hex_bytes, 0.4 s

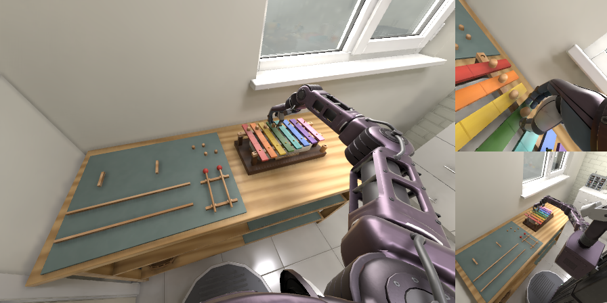R 212 422 562, 0 100 0, -52 0 85, 26, tips 12 20 104, 20 58 105, 5 58 106, -8 34 55, -18 33 50. Base. Head -13 47. Camera 552, 0 74 68, 100 0 0

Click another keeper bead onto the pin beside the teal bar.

8C48376D18048047D4AAF800800800800800800800800800800800800800800800800800800800800
